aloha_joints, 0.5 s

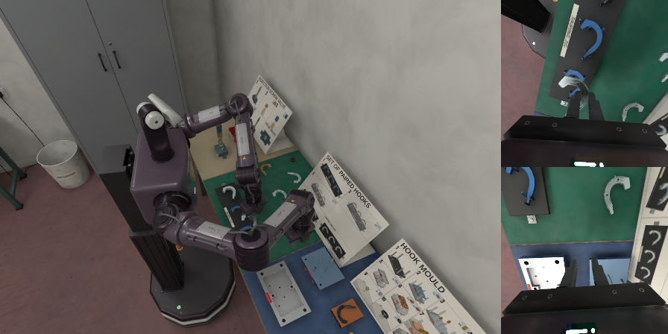R joints 112 38 -121 93 -72 16 -145, 524 -218 125, 0 0 -100, 95 30 0, 26. L joints 112 0 -111 104 -65 17 134, 368 -64 119, 0 0 -100, 86 51 0, 14. Torso joints 704. Base. Camera 248 -741 1207, 10 66 -74, 99 -16 0
[1.959, -0.007, -1.932, 1.807, -1.128, 0.290, 2.343, 0.13, 1.952, 0.657, -2.116, 1.618, -1.251, 0.279, -2.523, 0.24, 0.704, 0.000, 0.000, 0.000]

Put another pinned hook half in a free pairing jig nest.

[1.958, -0.012, -1.933, 1.801, -1.128, 0.292, 2.341, 0.00, 1.951, 0.658, -2.117, 1.614, -1.251, 0.281, -2.527, 0.24, 0.704, 0.000, 0.000, 0.000]
